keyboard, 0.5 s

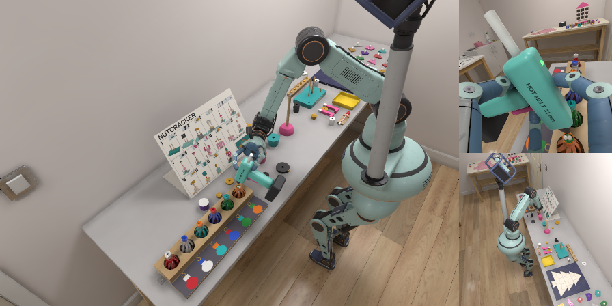R 13 775 699, -31 9 -95, -68 67 28, 55, tips 0 -35 146, 30 17 146, -31 17 146. Base. Camera 970, -4 70 71, 100 6 0

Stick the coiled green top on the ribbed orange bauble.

> d55 r56 w64 i8 j15 x12 thumb 0 -4 1 index 6 4 2 middle -4 2 1
